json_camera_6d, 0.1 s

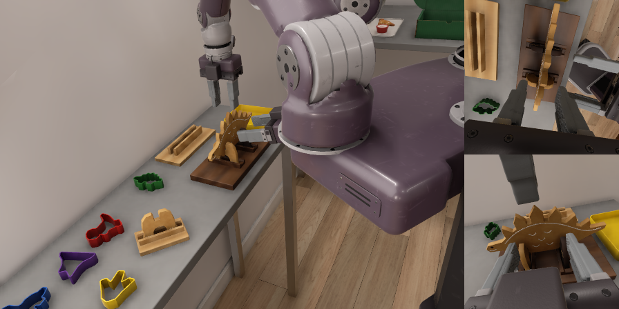R 46 -68 1052, -82 3 57, 48 -52 71, 71. L -18 -134 1038, 11 84 54, 88 18 -45, 42. Base. Camera 630, -10 -83 -54
{"right": {"position": [0.046, -0.068, 1.052], "rotation": [-0.324, -0.851, -0.413, 0.475, -0.524, 0.707], "gripper": 0.071}, "left": {"position": [-0.018, -0.134, 1.038], "rotation": [0.470, -0.519, 0.714, 0.876, 0.178, -0.448], "gripper": 0.042}, "base": [0.000, 0.000, 0.000]}

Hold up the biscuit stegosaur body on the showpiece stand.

{"right": {"position": [0.032, -0.070, 1.058], "rotation": [-0.323, -0.851, -0.414, 0.475, -0.524, 0.707], "gripper": 0.071}, "left": {"position": [-0.010, -0.111, 1.055], "rotation": [0.469, -0.528, 0.708, 0.877, 0.187, -0.442], "gripper": 0.033}, "base": [0.000, 0.000, 0.000]}
